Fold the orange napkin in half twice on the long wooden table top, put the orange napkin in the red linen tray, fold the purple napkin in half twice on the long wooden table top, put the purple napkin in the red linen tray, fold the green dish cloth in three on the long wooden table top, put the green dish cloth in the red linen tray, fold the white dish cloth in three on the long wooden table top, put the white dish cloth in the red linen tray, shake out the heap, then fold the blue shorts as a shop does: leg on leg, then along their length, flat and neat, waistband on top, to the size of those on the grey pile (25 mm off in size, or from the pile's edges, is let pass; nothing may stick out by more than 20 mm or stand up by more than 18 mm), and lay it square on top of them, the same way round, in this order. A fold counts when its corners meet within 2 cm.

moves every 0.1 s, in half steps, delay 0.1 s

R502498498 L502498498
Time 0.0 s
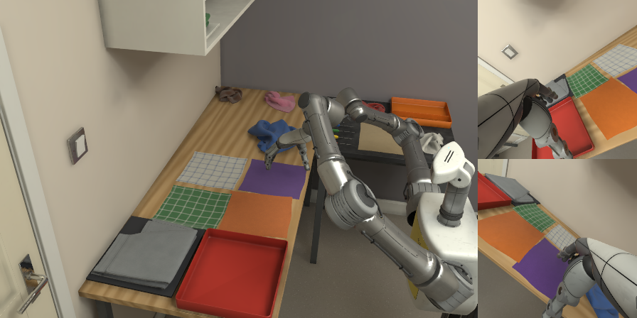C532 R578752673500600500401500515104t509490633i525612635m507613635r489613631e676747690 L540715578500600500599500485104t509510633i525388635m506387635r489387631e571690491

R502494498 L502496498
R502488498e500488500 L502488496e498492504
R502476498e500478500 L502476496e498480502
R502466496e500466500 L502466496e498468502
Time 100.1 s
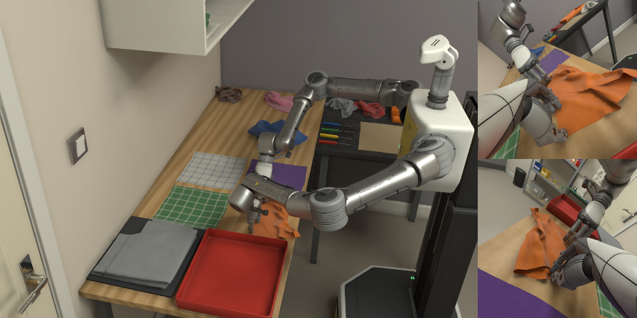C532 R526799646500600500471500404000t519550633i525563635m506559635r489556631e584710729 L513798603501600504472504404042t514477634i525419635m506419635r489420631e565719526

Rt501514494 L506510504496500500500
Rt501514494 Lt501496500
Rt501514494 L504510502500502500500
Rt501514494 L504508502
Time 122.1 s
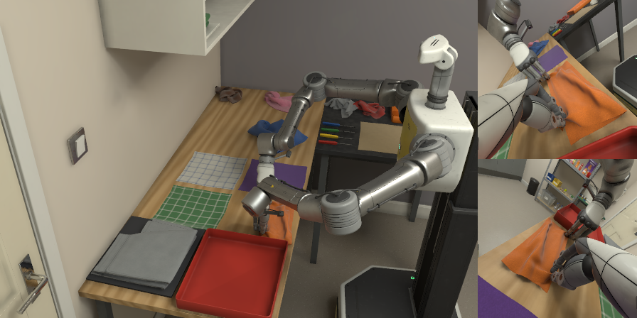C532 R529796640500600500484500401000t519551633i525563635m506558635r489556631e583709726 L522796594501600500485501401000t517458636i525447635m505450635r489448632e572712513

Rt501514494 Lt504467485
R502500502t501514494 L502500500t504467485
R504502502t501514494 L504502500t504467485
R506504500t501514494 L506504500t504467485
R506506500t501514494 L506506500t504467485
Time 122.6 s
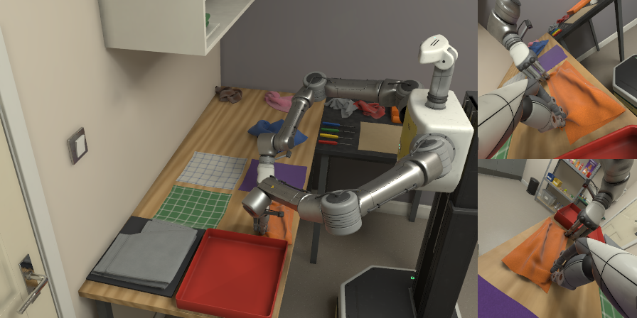C532 R529797640500600500484500401000t519551633i525563635m506558635r489556631e583710726 L522797594501600500485501401000t517458636i525447635m505450635r489448632e572712512

R506508500498500500500t501514494 L506506500t504467485
R506508502t501514494 L506506502502500500500t504467485
R506506502t501514494 L506504502t504467485
R506504500t501514494 L506504500t504466485
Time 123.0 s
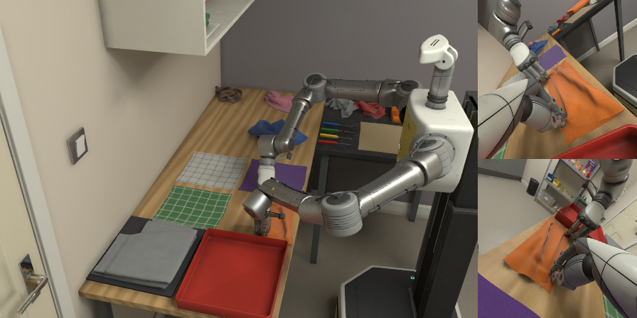C532 R530798640500600499484499401000t519551633i525563635m506558635r489556631e583711726 L523798594501600501485501401000t517458636i525447635m505450635r489448632e572713512

Rt501514494 Lt504467485
Rt501514494 L502504500t504467485
Rt501514494 Lt504467485
Rt501514494 Lt504467485
Rt501513494 Lt504467485
Rt500506497i499495498m500500499r500503501 Lt502477490i497509496m501500498r500494500
R504502502t498492500i499502499m501508500r500510501 L502504498t499499497i500491500m502486501r500481502
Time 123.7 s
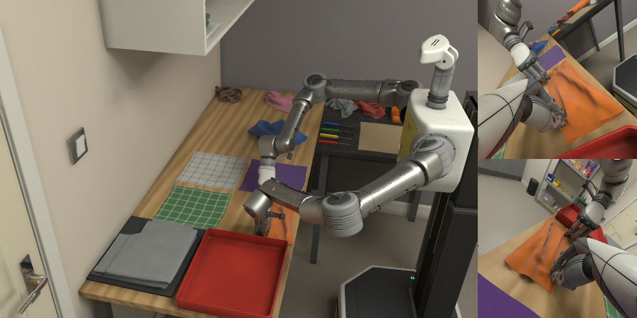C532 R530798639500600499484499401000t519550633i525563635m506558634r489557631e583711726 L523798594500600501485501401000t517457635i525447636m505450635r489447632e572713512

R504502504t497480501i500508500m501513501r500512500 L502504496t497517499i501479501m501475501r500479500
Rt496478501i500509501m500513501r500509499 L502502496t497521499i500478500m501478501
R502500504t496478502i500509502m500509501r500508500 L502500496t496523500i499476499m500482500r500491498
R502502504t497483501m500506500r500505500 L502502494t497517499i499483498m500492499r500493499
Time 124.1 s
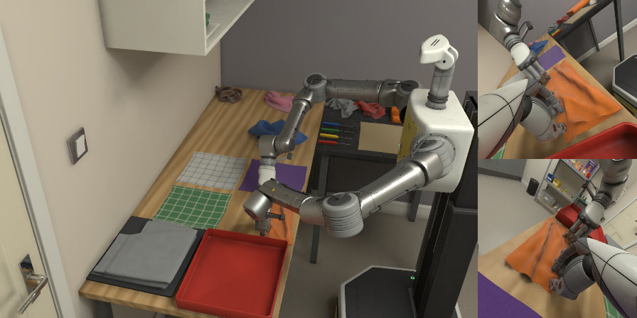C532 R530799640500600499484499401023t516533633i525571635m506572635r489569631e583711726 L523799593501600501485501401033t515474634i525425635m507425635r489426631e573713512

R502502506t498487501i500504500m500501500 L500500494t499507500i499488499m500496500r500495500
Ri500504500 L500500494t500502501i500498501
R504502504t500504500i500498500m500499500r500498500 L500500496t501491500i500502501m500501500r500501500
R504502504t502515498i500493499m500498499r500495500e498500496 L502500494t502479497i500510500m500504499
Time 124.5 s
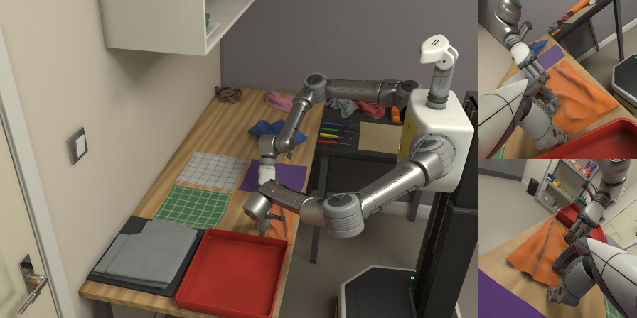C532 R530799641500600498484499401036t514522634i525574635m506573635r489572631e584712727 L522799591501600501485501401044t514479634i524416635m507421635r489422631e573714511

Rt502522496i499489498m500497499 L502500494t503471493i500515498m500507498
R502502504t502518496i499490498m500497499 L502500496t502476493i500514498m500507499r500502500
R504500504t500511497m500497499 L500500498t500490497m500506499r500504500
Rt499501500m500498500r500498500 Lt498503502i500501500m500503500r500506500
